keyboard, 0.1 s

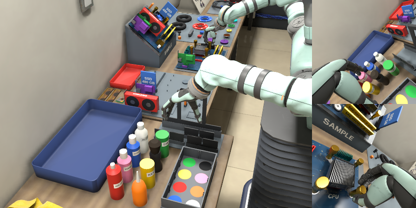R 255 779 1622, 1 100 1, -61 0 79, 23, tips 12 21 105, 21 56 106, 5 57 105. L 56 607 770, 6 100 -2, 94 -6 -33, 81, tips 13 10 103, 18 -89 104, 3 -90 105. Base. Camera 841, -2 58 81, 100 4 0

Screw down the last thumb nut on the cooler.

R> d1 r1 q11
